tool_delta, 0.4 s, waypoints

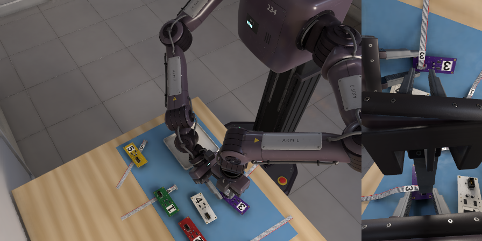R 144 1050 491, 59 57 -58, -70 0 -71, 39. L 151 1014 473, 2 100 1, 71 -1 -70, 27. Base. Camera 1069, 0 80 59, 100 0 0

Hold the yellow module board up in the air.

R498500496500500500519 L500519450500500509503 B500500500
